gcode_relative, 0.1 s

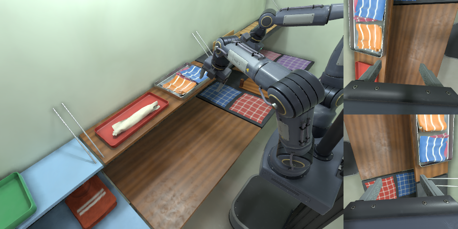R 475 -111 497, 37 13 -92, 93 -5 37, 90. L 474 156 498, 38 -12 -92, -92 -6 -38, 90. Base. Camera 50 778 1013, 55 -47 -69, -72 -69 -10

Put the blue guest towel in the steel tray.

T2 G91 G1 X0.4 Y0.2 Z-0.2
